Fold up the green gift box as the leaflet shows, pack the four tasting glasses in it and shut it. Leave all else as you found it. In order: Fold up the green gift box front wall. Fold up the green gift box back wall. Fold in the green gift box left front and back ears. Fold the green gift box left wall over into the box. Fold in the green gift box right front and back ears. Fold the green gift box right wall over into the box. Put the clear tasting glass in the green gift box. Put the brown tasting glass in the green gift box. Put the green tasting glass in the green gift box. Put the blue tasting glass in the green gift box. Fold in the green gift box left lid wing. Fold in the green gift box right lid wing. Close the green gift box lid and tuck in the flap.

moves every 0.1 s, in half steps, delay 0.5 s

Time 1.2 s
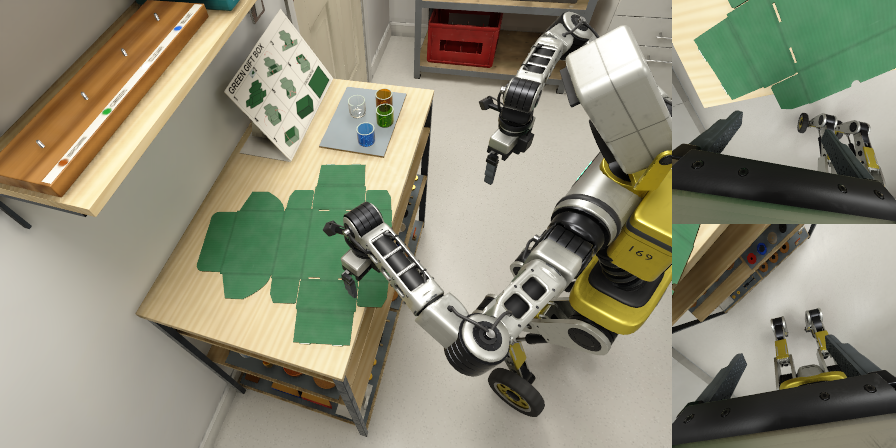C555 R571713428500600500570500571110e613668486 L486724367500600500570500571110e528683310

hold
R500496500 L500496500
R500484500e500484500 L500484500e500484500
R500470500e500468500 L500470500e500470500
R500458500e500460500 L500458500e500460500
R500450500e501456498 L500450500e502452501
R500452500e501456498 L500450500e502452501
R500458500e500460500 L500458500e500458500
R500462500e500462500 L500462500e500462500
R500464500e500462500 L500464500e500464500
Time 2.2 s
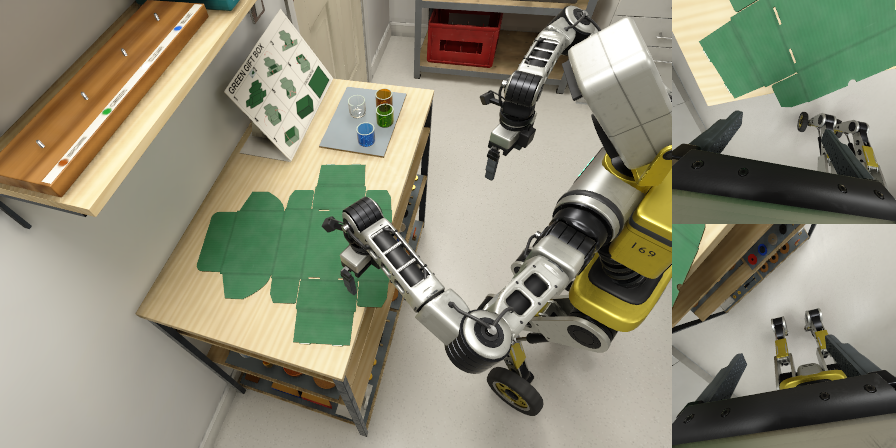C555 R571708428500600500570500571110e613664486 L486719367500600500570500571110e528679310

R500464500e500462500 L500464500e500464500
R500462500e500462500 L500462500e500462500
R500464500e500462500 L500464500e500462500
R500462500e500462500 L500462500e500462500
R500466500e499464502 L500466500e498466499
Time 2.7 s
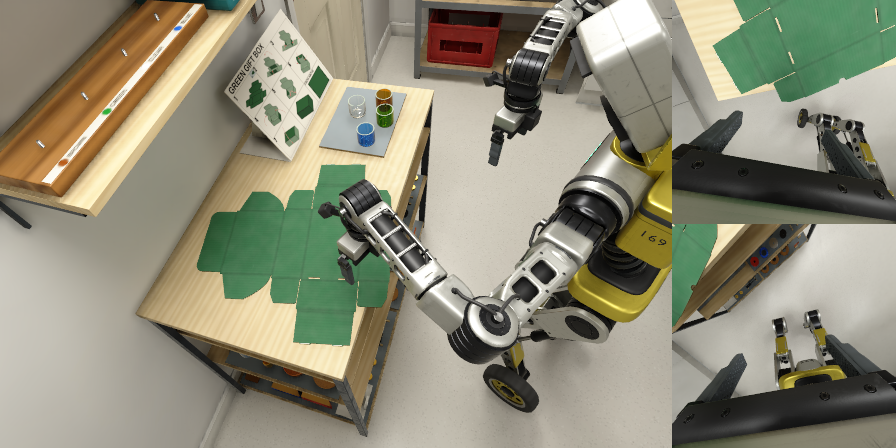C555 R571695428500600500570500571110e613653486 L486707367500600500570500571110e528667310

R500478500e498470503 L500478500e498476499
hold
hold
hold
hold
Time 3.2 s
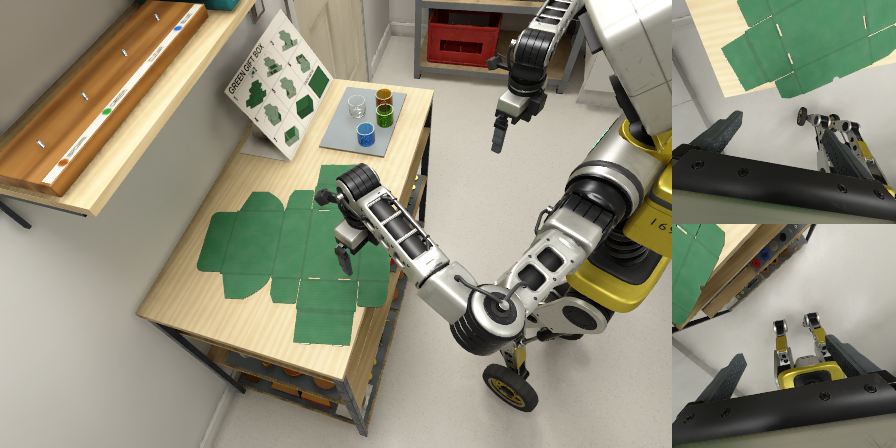C555 R571685428500600500570500571110e613642486 L486696367500600500570500571110e528657310

hold
B500500501
B500500506
B500500515
B500500524
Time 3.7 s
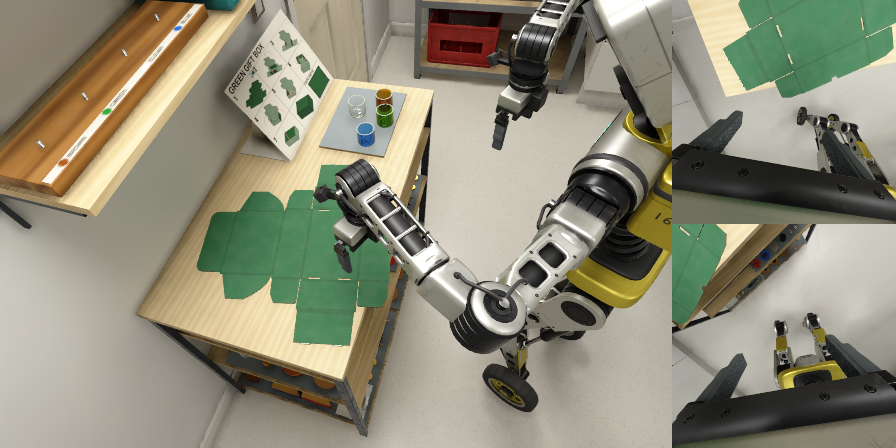C555 R571683428500600500570500571110e613639486 L486694367500600500570500571110e528654310

L500500497 B500500533
B500500541
B500500549
L501500498 B500500556
R500500497 B500500563
B500500568
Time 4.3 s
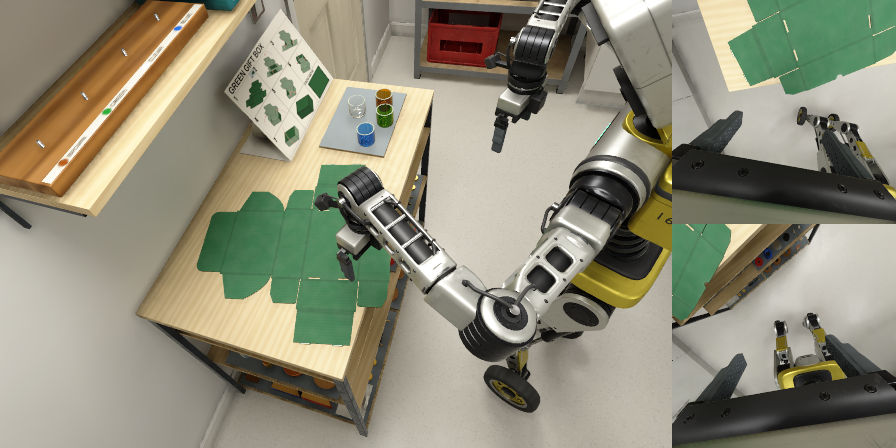C555 R569683425500600500567500574110e608638485 L487694361500600500567500574110e531654306

B500500572
B500500575
B500500578
L501500498 B500500579
B500500579
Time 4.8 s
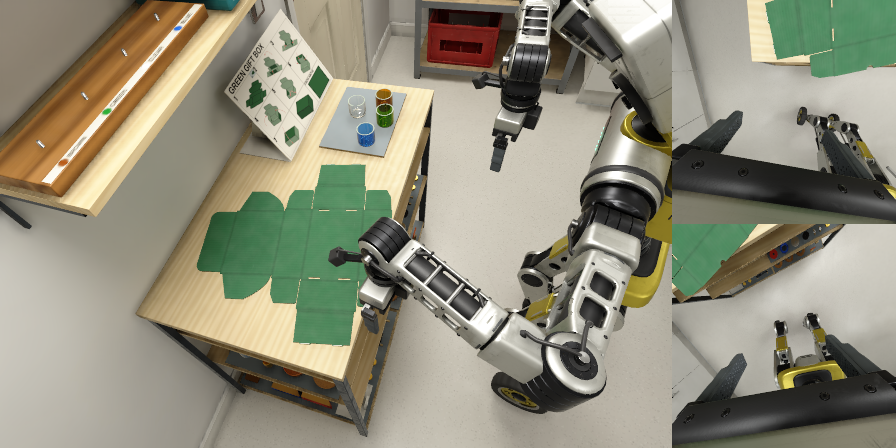C555 R564683415500600500553500585110e590638479 L494694336500600500553500585110e550654288

B500500579
B500500577
B500500573
B500500569
B500500564
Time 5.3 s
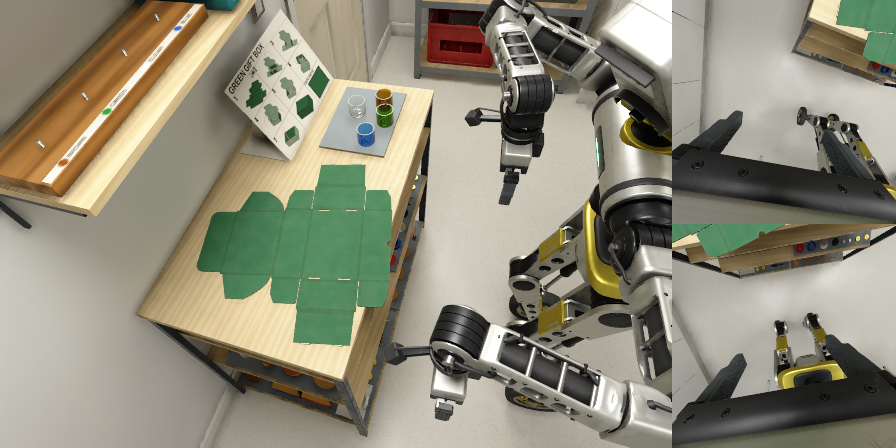C555 R559683392500600500524500597110e566638464 L518694296500600500524500597110e583655269

B500500558
L499500502 B500500552
B500500544
B500500536
R499500502 B500500527
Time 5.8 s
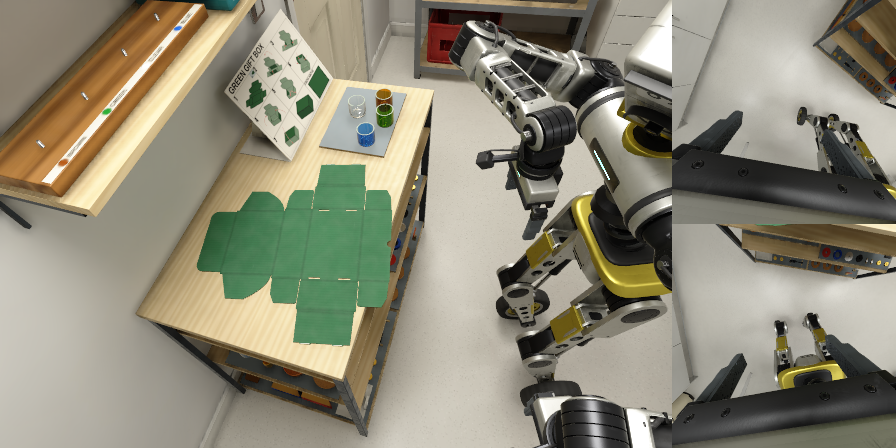C555 R562683372500600500495500600110e547638442 L550694268500600500495500600110e620655261

L499500502 B500500518
L497500500 B500500509
R499500502 L497500500 B504500502
B513500500
B526500499
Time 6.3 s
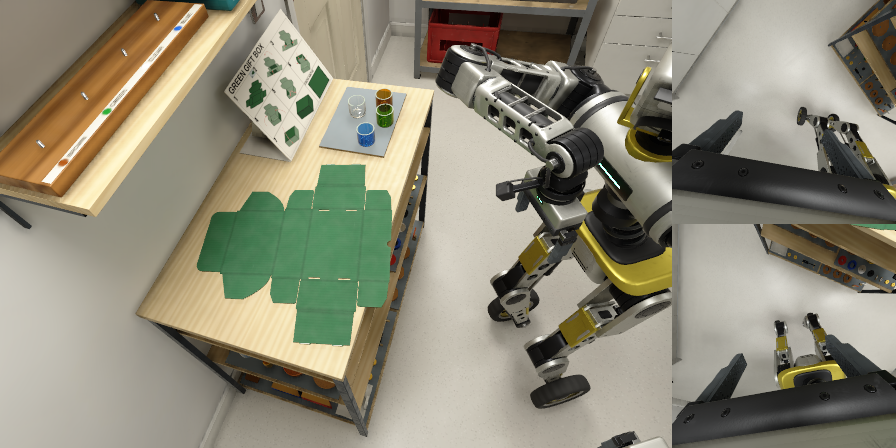C555 R566683360500600500476500597110e539638426 L574694255500600500476500597110e644654261

B538500499
B548500499
B556500499
B560500499
B562500499
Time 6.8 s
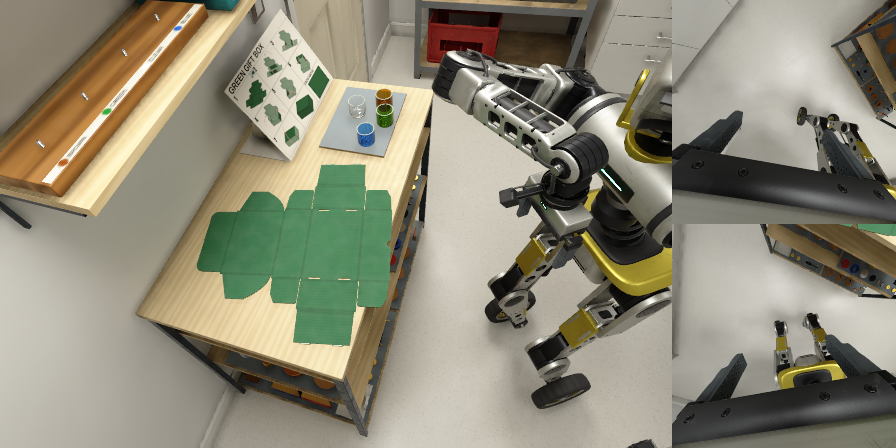C555 R566683358500600500473500596110e535638422 L577694253500600500473500596110e646654261

B561500499
B556500499
B549500499
B541500499
B530500500
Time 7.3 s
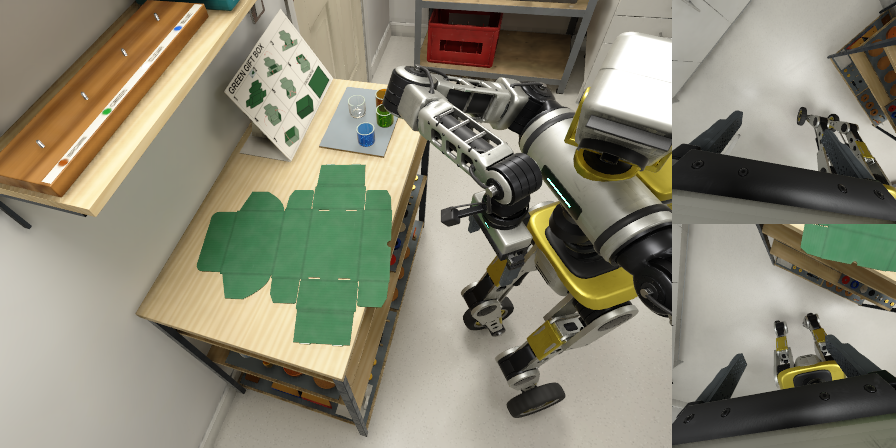C555 R539683350500600500473500596110e509638415 L549694246500600500473500596110e619654254

B518500500
R504498501 B506500498
B500500491
B498500479
L497500500 B500500465
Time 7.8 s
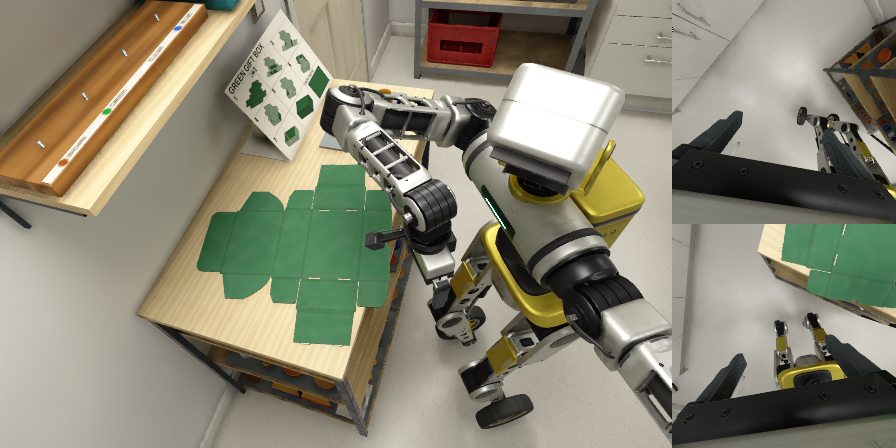C555 R511683343500600500474500596110e480638408 L522695238500600500473500596110e590654246

L496500502 B501500453
B501500444
R500500503 B500500437
L499500502 B500500431
B500500427
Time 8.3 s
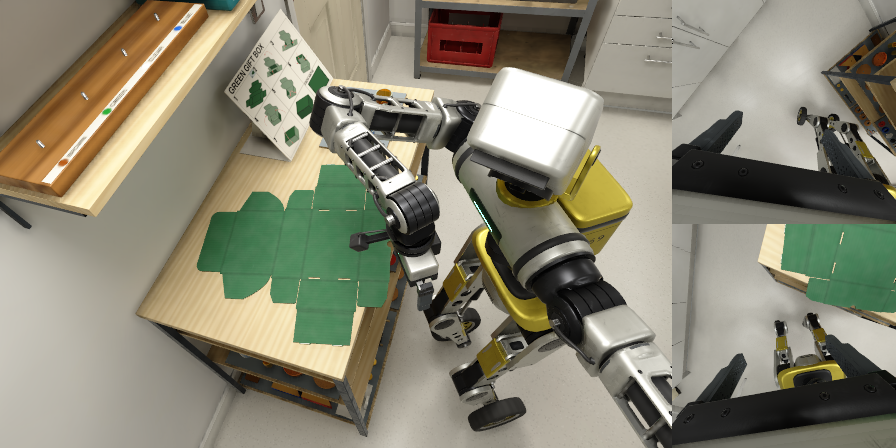C555 R505683343500600500477500597110e477638409 L512694238500600500476500597110e582654244

B500500427
B500500429
R500500500 B500500433
B500500440
B500500450
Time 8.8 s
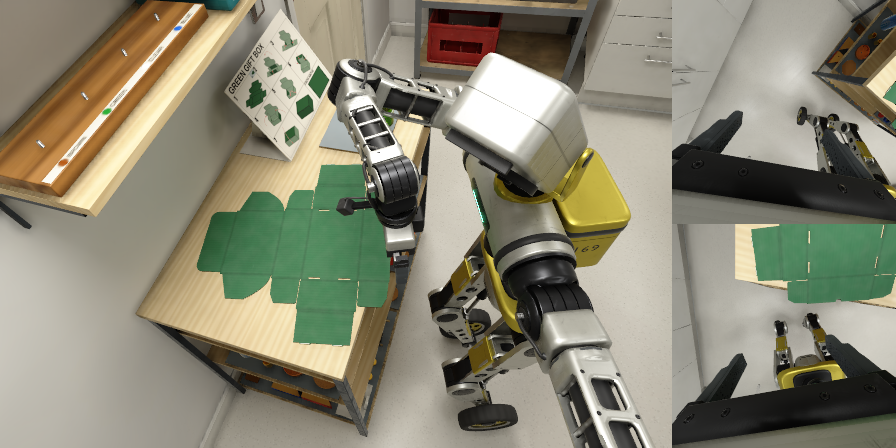C555 R500683358500600500499500600110e488638429 L483694255500600500498500600110e553653245

L501500498 B500500461
B500500472
R500500497 L501500498 B500500485
L502500497
hold
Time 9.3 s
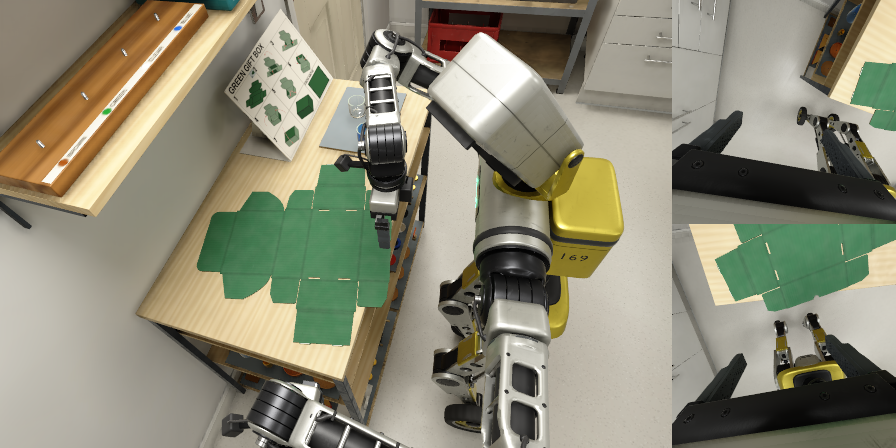C555 R498683377500600500525500597110e505639448 L455694281500600500525500597110e520653253

hold
hold
hold
R496506509 L507508500499496502500
R492514517500498500500 L512514501498494503500e500546490
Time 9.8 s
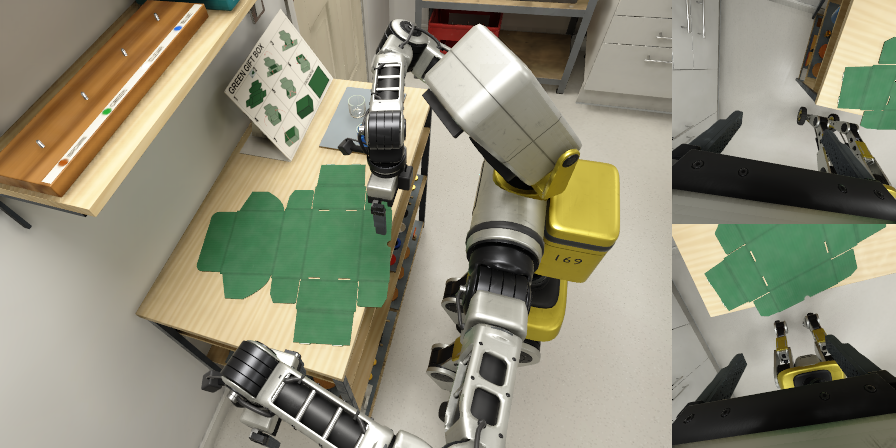C555 R499683383500600500534500594110e512639453 L447694292500600500534500594110e509654258

R492516521 L512516504498494503500e494566491
R492516521502498501500 L512518504498492503500
R492516521 L512518504498492503500
R492516521e501508508 L511518506498494503500e494552501
R490514520499498502500 L513518502498492503500e510522497
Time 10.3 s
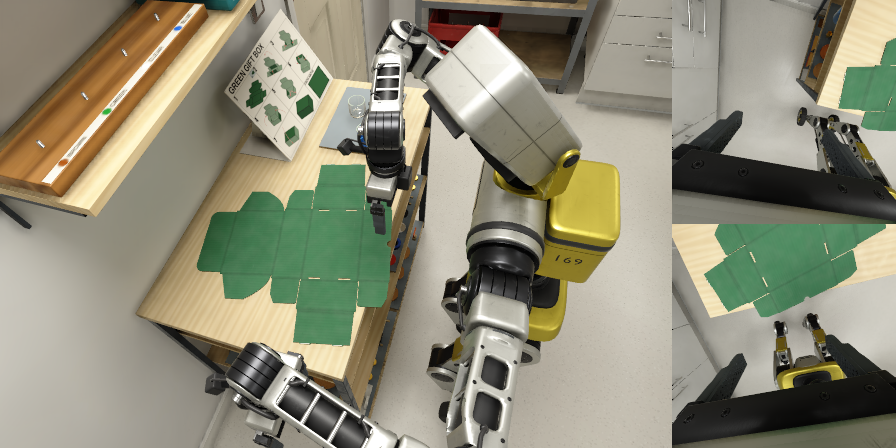C555 R498684384500600500533500594110e512639454 L449696291499600499532501595110e510655257

R493514520 L514516501498492503500
R492516521 L514514501498492503500
R484528535502498501500 L514528515499490504500
R471548568502494504500 L517554540502484507500e510528500
R463566592501492506500 L514570568504484508500e508500496
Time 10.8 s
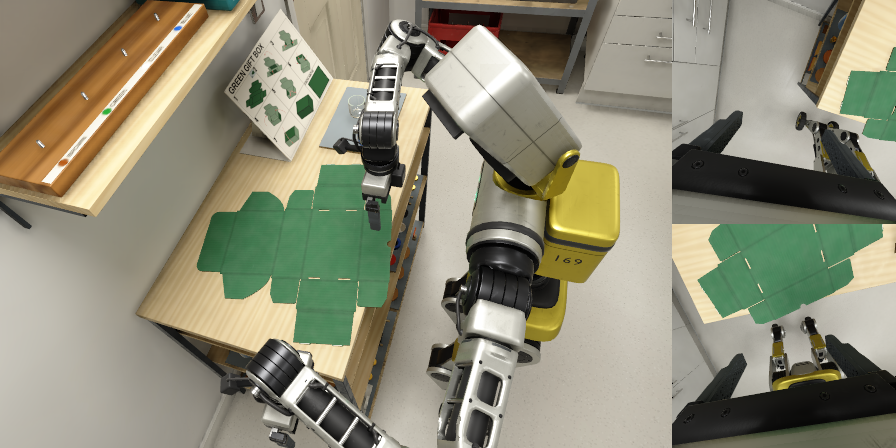C555 R496688390499600501532500595110e513642459 L452700293495600497525504597110e508674256

R457572600501492506500 L503568590505490506500
R458572596502492504500 L492558597506494505500e464378511
R463568590502494504500 L488550593506496505500
R465562586501494506500 L484544595
R463564590501494506500 L482542601503502502500
